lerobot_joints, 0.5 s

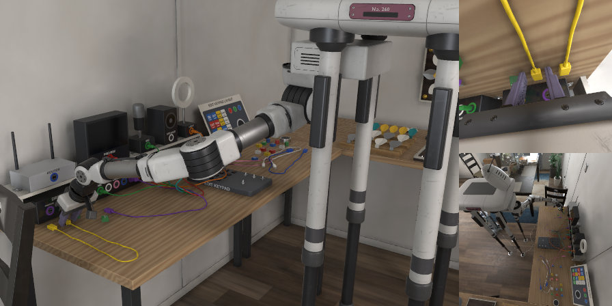R joints -77 76 100 71 -86 -42 10, 825 382 16, 57 -3 -82, 5 100 -1, 33. Torso joints 664. Base. Camera -345 1243 665, 53 -79 -30, -83 -56 1
{"j1.pos": -77.0, "j2.pos": 75.6, "j3.pos": 99.5, "j4.pos": 70.5, "j5.pos": -85.5, "j6.pos": -41.9, "j7.pos": 9.8, "grip.pos": 30, "t1.pos": 663.7, "forward.pos": 0.0, "left.pos": 0.0, "turn_left.pos": 0.0}

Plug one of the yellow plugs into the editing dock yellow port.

{"j1.pos": -76.7, "j2.pos": 75.5, "j3.pos": 99.7, "j4.pos": 70.2, "j5.pos": -85.4, "j6.pos": -41.9, "j7.pos": 9.8, "grip.pos": 0, "t1.pos": 663.4, "forward.pos": 0.2, "left.pos": 0.0, "turn_left.pos": 0.0}
